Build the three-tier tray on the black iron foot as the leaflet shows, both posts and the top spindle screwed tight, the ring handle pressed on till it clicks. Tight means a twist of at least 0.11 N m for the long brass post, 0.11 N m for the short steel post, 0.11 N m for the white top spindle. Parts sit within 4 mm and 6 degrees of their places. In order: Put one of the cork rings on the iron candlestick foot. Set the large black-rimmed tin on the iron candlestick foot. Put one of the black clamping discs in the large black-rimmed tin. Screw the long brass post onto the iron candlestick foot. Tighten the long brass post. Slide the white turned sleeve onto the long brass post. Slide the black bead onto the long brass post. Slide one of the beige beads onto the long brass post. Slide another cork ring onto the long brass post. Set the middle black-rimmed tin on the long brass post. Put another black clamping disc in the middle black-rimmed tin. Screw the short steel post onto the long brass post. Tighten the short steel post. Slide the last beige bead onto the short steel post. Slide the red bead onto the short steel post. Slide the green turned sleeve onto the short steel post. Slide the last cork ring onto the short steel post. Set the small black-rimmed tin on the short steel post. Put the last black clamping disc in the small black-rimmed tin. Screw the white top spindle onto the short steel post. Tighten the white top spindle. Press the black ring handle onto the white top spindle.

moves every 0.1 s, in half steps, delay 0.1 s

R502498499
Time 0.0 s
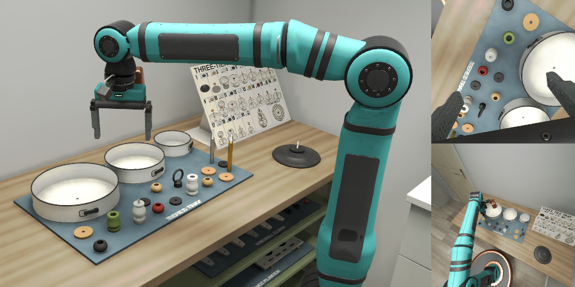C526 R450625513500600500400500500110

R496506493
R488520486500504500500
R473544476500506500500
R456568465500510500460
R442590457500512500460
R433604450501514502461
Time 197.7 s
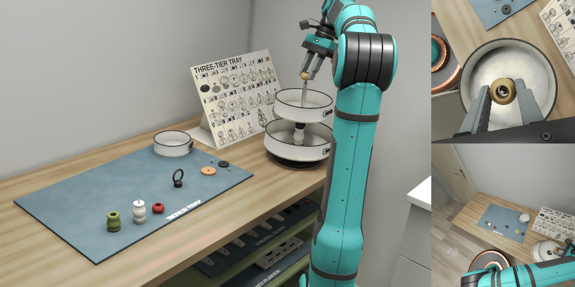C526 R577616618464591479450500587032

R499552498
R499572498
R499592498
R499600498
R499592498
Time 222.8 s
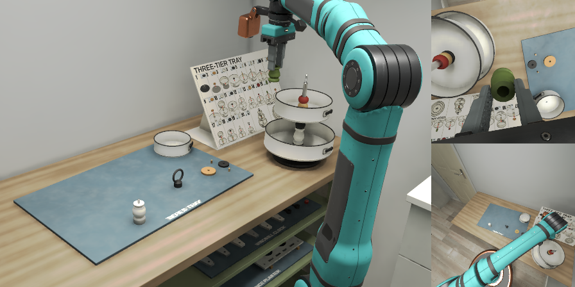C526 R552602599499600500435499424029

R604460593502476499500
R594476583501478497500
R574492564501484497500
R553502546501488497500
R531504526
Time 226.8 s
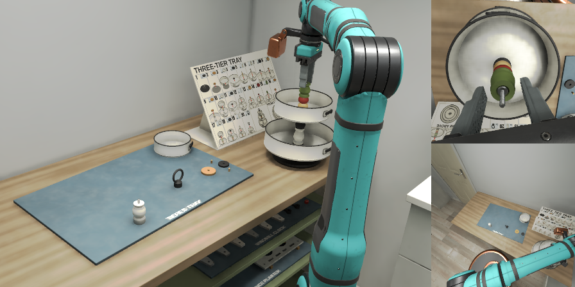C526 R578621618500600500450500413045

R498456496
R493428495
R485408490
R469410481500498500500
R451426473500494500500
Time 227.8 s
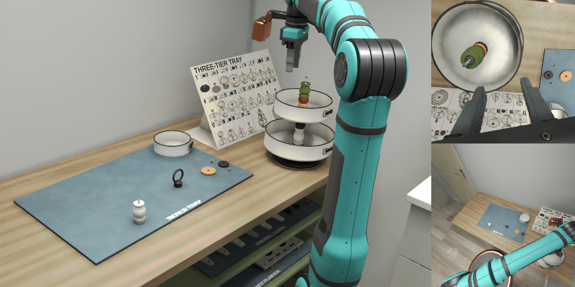C526 R563608610501600500455500411045

R391596444501490502500
R394600444499490503500
R397606445499490503500
R400610448498490501500
R400610448501490502500
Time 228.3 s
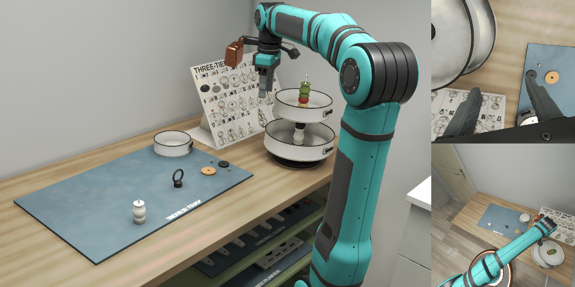C526 R543627601500600500461500408057

R403612449501490502500
R403612449501490502500
R403614449501490502500
R403614449501490502500
R403612449501490502500
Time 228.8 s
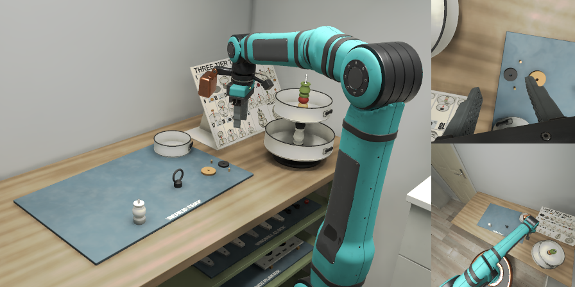C526 R524648591501600500467500406057

R406610449499490503500
R413602454499490503500
R423590460
R440570469501494502500
R457548476
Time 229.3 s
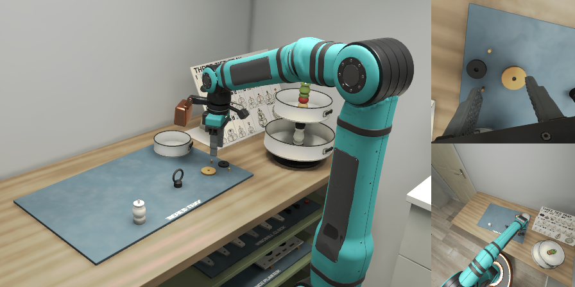C526 R507668583500600500473500404057

R475528484
hold
hold
R499500498
hold
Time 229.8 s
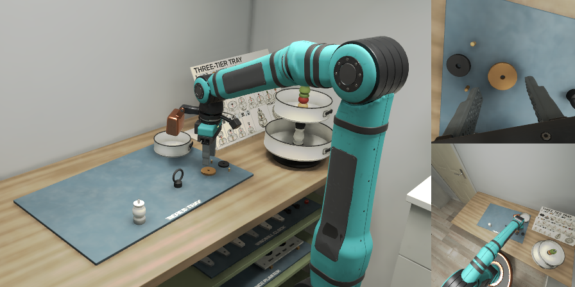C526 R503673581500600500474500403057

hold
hold
R502496499
hold
R503496501
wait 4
R503508496
R503522496
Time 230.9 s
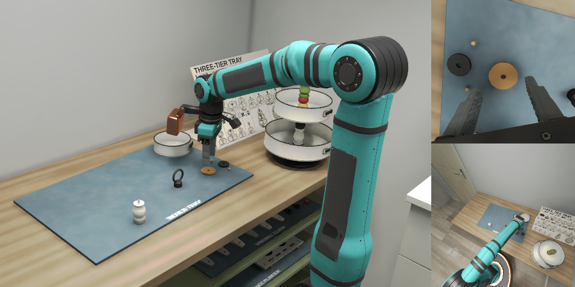C526 R503673581500600500474500403057

R504538498
R502548499
R502550499
R501542497
R501528497
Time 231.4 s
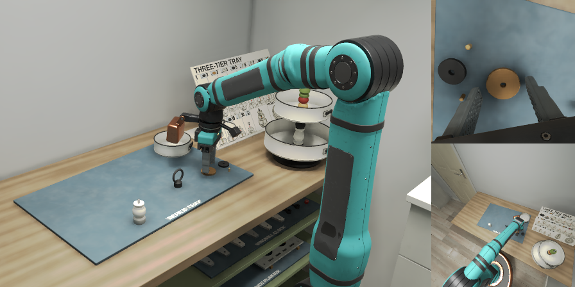C526 R503681581500600500474500403057

hold
hold
hold
hold
R502498499500500500460
R502498499500500500460
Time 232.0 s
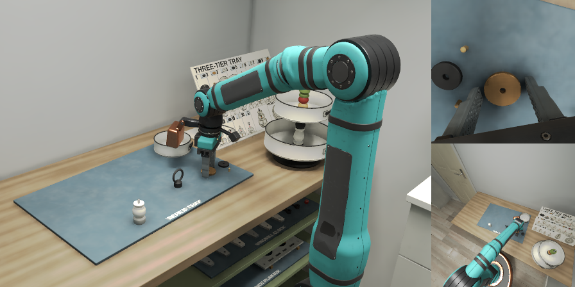C526 R503684581500600500474500403057

R502498499500500500460
R502498499500500500490
R504494498500500500490
R504478500500500500490
R510458501
R524430510
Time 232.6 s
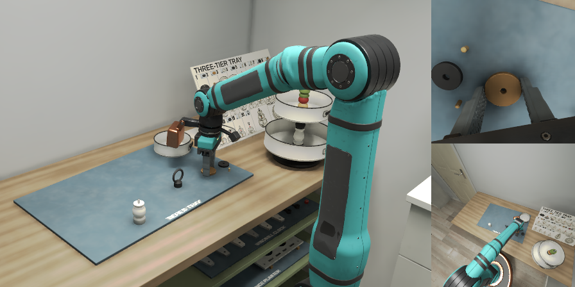C526 R503683581500600500474500403045

R541408521
R561392532
R578386542
R587384546
R592384547
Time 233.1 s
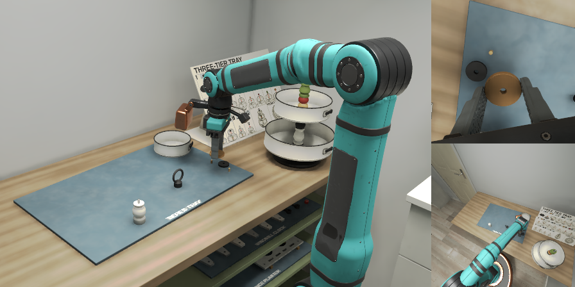C526 R510668585499600500474500403045

R595384548
R595384548
R593384549
R593384549
R593384549
